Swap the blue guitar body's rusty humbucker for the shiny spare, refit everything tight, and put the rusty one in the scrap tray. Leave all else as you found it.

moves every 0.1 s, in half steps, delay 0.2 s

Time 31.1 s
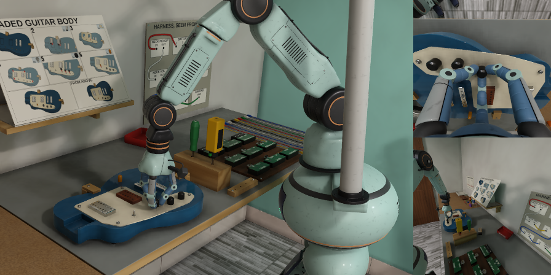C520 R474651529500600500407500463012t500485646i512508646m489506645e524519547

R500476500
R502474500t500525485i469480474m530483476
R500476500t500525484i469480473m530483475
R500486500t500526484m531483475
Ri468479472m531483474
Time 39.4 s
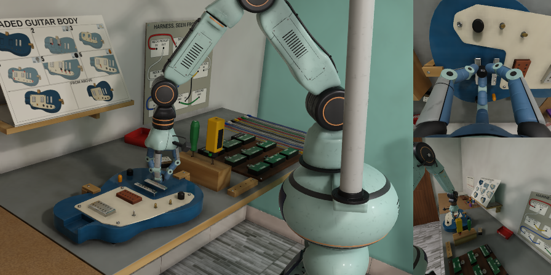C520 R474645557500600499407500463014t500484647i514507647m489507646e529514560

R458500588t500508497i492494496m503496498
R460502585
R466510574i493494496m503497498
R474522556
R486532531t500507497
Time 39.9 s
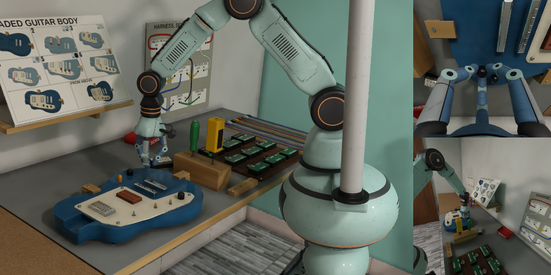C520 R462646582500600499407500462015t500484648i514508647m488507647e522521573

R496538511m503497498
R498530500
R500520498
R500510498
hold
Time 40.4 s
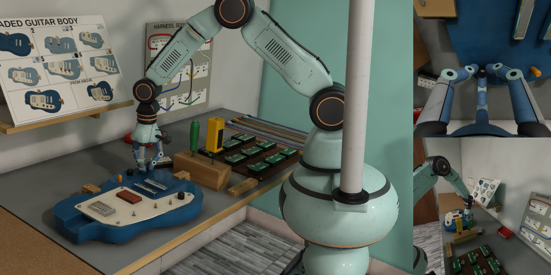C520 R460653587500600500407500463015t500484648i514508647m487507647e518526575

hold
R500502500t500503498i497497498m502499499
Rt500500501i500499500m501500500
R500500500t500498500i502501500m498501500
R502492500t500496500i504502500m496502500
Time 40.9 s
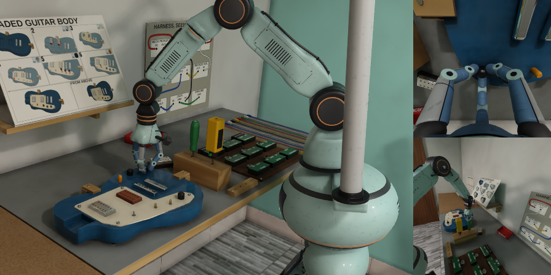C520 R460654587500600500407500462015t500484647i514508647m487508647e518526575

R503470495t500492499i506503499m493503499
R510450488m494503500
R531458459t500497500i502501500
R551480429
R559492415t500501500
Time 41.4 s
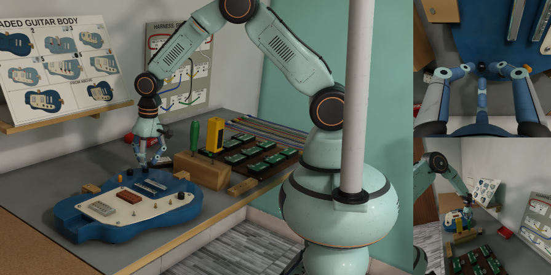C520 R463646582500600500407500463030t500476647i520512647m481511646e523520573

R560496413
R562498412
R563498414
R561498417
R559502419
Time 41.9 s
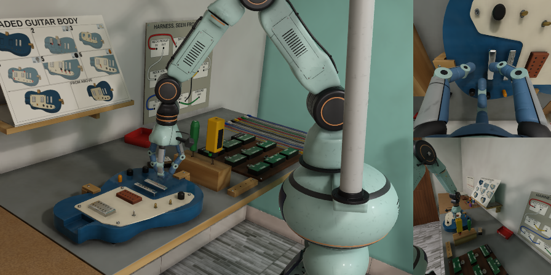C520 R478645561499600500407500463030t500477647i520511647m480512647e530513564

R546516436
R530532457
R514540479
R505538493
R500522500
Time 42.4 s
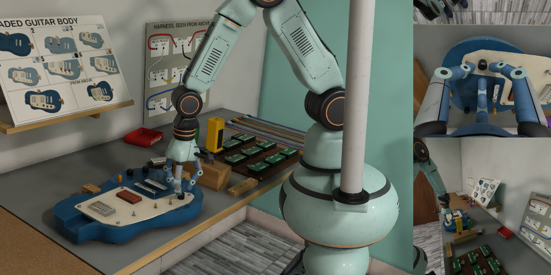C520 R490649544500600500407500462030t500477647i520511647m480512647e534510555

hold
hold
Rt500506500i495497500m504497500
hold
Rt500506500i495497500m504497500
Rt500506500i495497500m505498500
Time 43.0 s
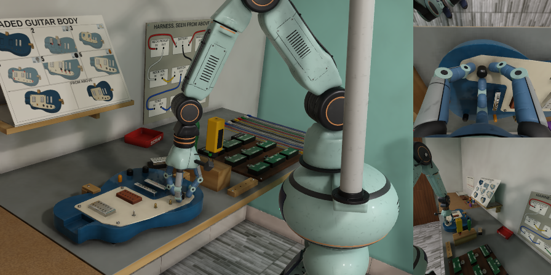C520 R490653544500600500407500463028t500479647i519511647m481511647e530513554

Rt500501500i495497500m504498500
Ri499500499m505498500
Rm505497500
Rt500508497i491495496m506496497
Rt500519491i478487487m518490488
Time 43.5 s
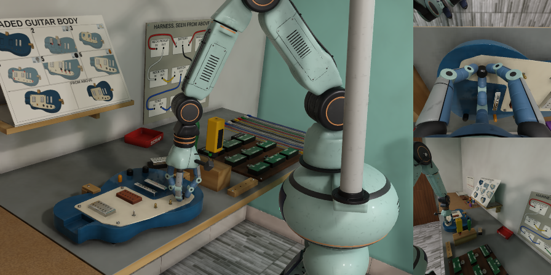C520 R490653544500600500407500463017t500482648i515509647m487508647e530513554

Rt500524487i471483480m524486481
hold
Ri473483481
hold
R500496500t500522488
R500492500
R500488500t500523487i472481479m525486481
R500484500t500526484i469479475m527485478
R500482500t500522488i474482481m522487484
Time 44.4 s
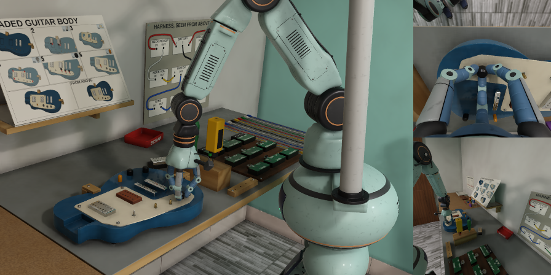C520 R490652544500600500407500463012t500485647i513508647m490506646e530513554

R500476500
R502474500
R500476500
R500486500
hold
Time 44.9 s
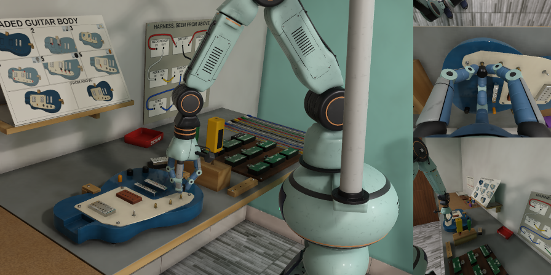C520 R491646544500600500407500463012t500485647i513508647m490506645e535509555

hold
hold
R486500523t500517491i480484486m517491489
R469500551t500514493i484486490m512494493
R455500574t500511495i487488492m509495495
R450500587t500509496i489490494m507496497
